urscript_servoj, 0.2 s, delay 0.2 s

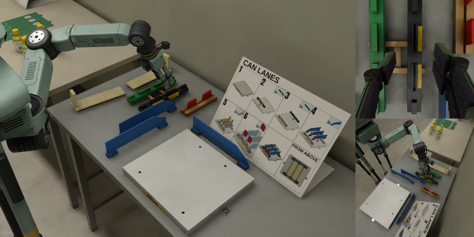R joints -58 107 75 107 87 84 -51, 772 5 120, 39 -1 -92, -2 -100 0, 52. Torso joints 586. Base. Camera -15 -959 966, 51 57 -64, 75 -66 1
servoj([-1.0062, 1.8718, 1.3100, 1.8631, 1.5140, 1.4713, -0.8976])
rq_move(144)
set_torso([0.586])
set_base([0.000, 0.000, 0.0000])

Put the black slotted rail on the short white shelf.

servoj([-1.0155, 1.8154, 1.3999, 1.9324, 1.6090, 1.4021, -0.9443])
